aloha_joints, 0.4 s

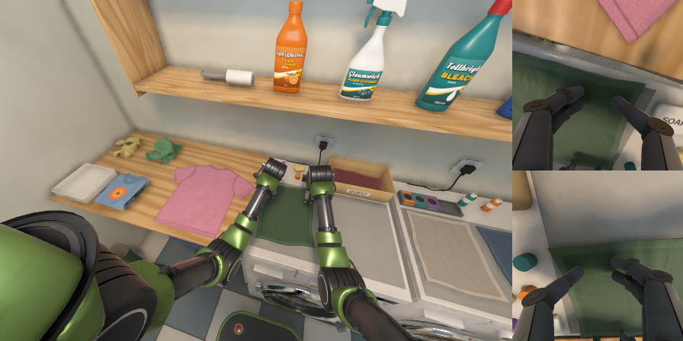R joints -16 27 84 -8 -71 -167, 672 -72 37, 0 1 -100, -100 -5 0, 39, tips 0 -29 146, 12 28 147, -12 27 146. L joints -15 24 89 -17 -76 -156, 653 98 37, 0 0 -100, 98 18 0, 40, tips 0 29 146, 12 -27 147, -12 -28 147. Torso joints 600. Base. Camera 113 22 756, 66 19 -73, 27 -96 0
[-0.267, 0.419, 1.547, -0.295, -1.324, -2.716, 0.31, 0.000, 0.029, 0.146, 0.012, -0.027, 0.147, -0.012, -0.028, 0.147, -0.271, 0.471, 1.463, -0.144, -1.246, -2.922, 0.31, 0.000, -0.029, 0.146, 0.012, 0.028, 0.147, -0.012, 0.027, 0.146, 0.600, 0.000, 0.000, 0.000]

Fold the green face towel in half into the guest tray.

[-0.311, 0.306, 1.716, -0.339, -1.399, -2.663, 0.38, 0.000, 0.034, 0.146, 0.012, -0.033, 0.147, -0.012, -0.033, 0.147, -0.278, 0.366, 1.629, -0.121, -1.306, -2.961, 0.39, 0.000, -0.034, 0.146, 0.012, 0.033, 0.147, -0.012, 0.033, 0.146, 0.600, 0.000, 0.000, 0.000]
